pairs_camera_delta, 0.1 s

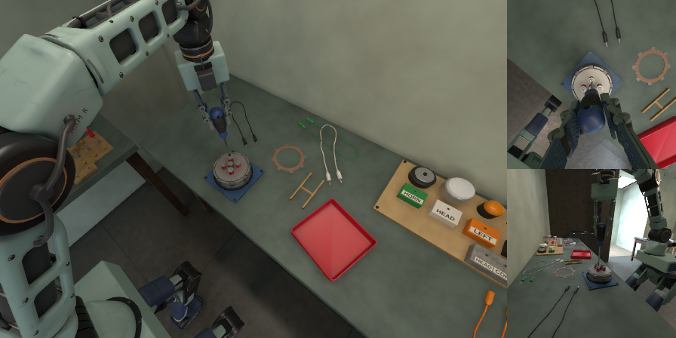R -93 -133 602, 9 54 84, 95 -30 10, 32. Base. Camera 689, -9 -53 -84

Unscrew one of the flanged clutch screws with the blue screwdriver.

position x=+0 y=-1 z=-1 rotation rx=+2.6 ry=+15.6 rz=+24.9 grip=-31 | base forward=+0 left=+0 turn_left=+0.0
